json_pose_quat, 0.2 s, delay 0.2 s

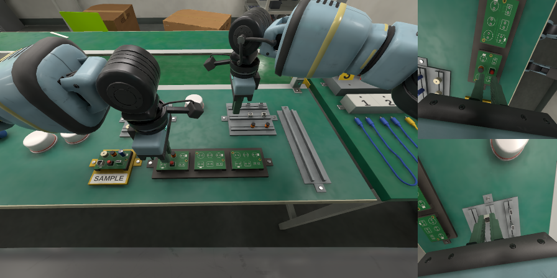R 594 -86 60, 0 0 -100, 100 1 0, 12. L 426 107 61, 0 0 -100, -100 -1 0, 15. Base. Head 0 54. Camera 231 -1 398, 58 0 -81, 0 -100 0
{"right": {"position": [0.594, -0.086, 0.060], "rotation": [0.000, -0.703, -0.712, 0.002], "gripper": 0.012}, "left": {"position": [0.426, 0.107, 0.061], "rotation": [0.002, -0.712, 0.703, -0.001], "gripper": 0.015}, "base": [0.000, 0.000, 0.000], "head": [-0.001, 0.948]}

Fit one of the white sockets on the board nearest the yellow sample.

{"right": {"position": [0.533, -0.014, 0.075], "rotation": [0.001, -0.702, -0.712, 0.003], "gripper": 0.008}, "left": {"position": [0.477, 0.168, 0.065], "rotation": [0.001, -0.711, 0.703, 0.000], "gripper": 0.028}}
